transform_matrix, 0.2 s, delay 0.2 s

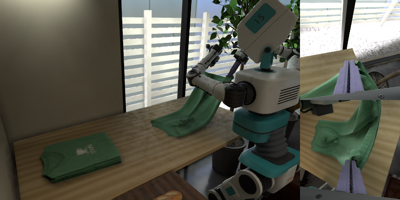R 403 -157 300, 15 47 -87, 22 -88 -43, 3. L 619 -115 298, 66 -25 -70, -12 -96 24, 3. Base. Camera -527 1028 658, 81 -47 -36, -51 -86 0
right matrix: 0.964 0.218 0.153 0.403 0.124 -0.875 0.468 -0.157 0.236 -0.432 -0.871 0.300; gripper: 0.003
left matrix: 0.738 -0.116 0.664 0.619 0.077 -0.964 -0.254 -0.115 0.670 0.239 -0.703 0.298; gripper: 0.003
base: 0.000 0.000 0.000

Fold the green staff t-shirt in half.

right matrix: 0.981 0.163 0.103 0.401 0.087 -0.851 0.517 -0.135 0.172 -0.499 -0.850 0.344; gripper: 0.000
left matrix: 0.730 -0.104 0.676 0.616 0.125 -0.952 -0.281 -0.092 0.672 0.290 -0.682 0.342; gripper: 0.002
